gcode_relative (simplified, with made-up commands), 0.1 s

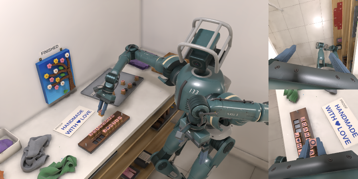R 482 -301 913, 47 17 -87, 35 -94 1, 21. L 369 348 1165, 0 0 -100, 0 -100 0, 110. Base. Camera 866 832 1927, -38 -71 -59, -88 48 -1

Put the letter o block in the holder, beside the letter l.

T1 G91 G1 X10.0 Y24.2 Z-2.5 A-0.1 B-0.1 C1.3 S10.9
